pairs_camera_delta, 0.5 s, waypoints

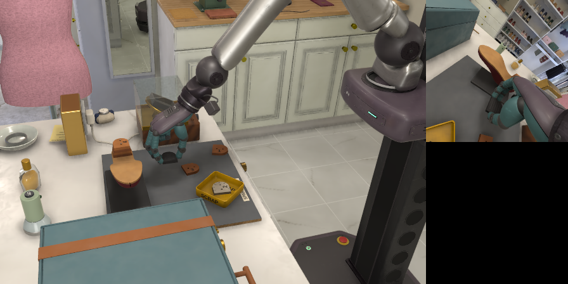R -112 34 1098, -2 84 54, -96 13 -25, 33, tips 15 20 124, 24 68 126, 7 68 125, -10 41 61, -22 41 55. Camera 734, 2 -84 -54

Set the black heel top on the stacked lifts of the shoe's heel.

position x=-103 y=-58 z=-25 rotation rx=+0.1 ry=-0.4 rz=-0.4 grip=-15 thumb thumb_x=+1 thumb_y=+7 thumb_z=-1 index index_x=-1 index_y=-3 index_z=-1 middle middle_x=+0 middle_y=-2 middle_z=+0 ring ring_x=+0 ring_y=+0 ring_z=+0 little little_x=+0 little_y=+0 little_z=+0
